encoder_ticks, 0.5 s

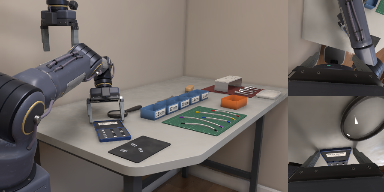R joints -14 87 17 20 -47 111 -19, 585 -79 17, -38 -35 -86, 67 -74 0, 110. L joints -41 31 -6 72 -13 89 37, 446 6 288, 0 0 -100, 0 -100 0, 110. Torso joints 459. Camera -301 -672 358, 87 43 -23, 44 -90 1
1885,3036,2244,2280,1515,3311,1834,110,1585,2404,1978,2869,1898,3055,2467,110,459

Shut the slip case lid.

1885,3035,2244,2282,1516,3311,1835,101,1585,2404,1978,2869,1898,3055,2467,110,459
